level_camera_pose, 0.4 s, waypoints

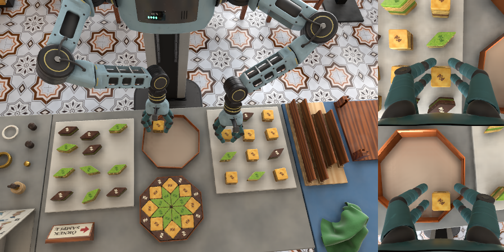R -65 990 440, -1 92 -39, -100 1 3, 48, tips 19 -32 131, 19 32 131, -19 33 131, -19 -33 131. L 203 986 401, 3 92 -39, -100 0 -7, 20, tips 19 20 129, 19 -16 128, -19 -27 131, -19 27 131. Base. Camera 1808, 5 91 41, 100 -6 0
R484748360499592461400501503048t500500500i500500500m500500500r500500500 L551747350503592461400500493020t500500500i500500500m500500500r500500500 B500500500

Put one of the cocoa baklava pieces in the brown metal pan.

R469743357493592462402500519038t500505500i500495500m500495500r500505500 L543739353503592461400500493019t500499500i500501500m500512497r500488497
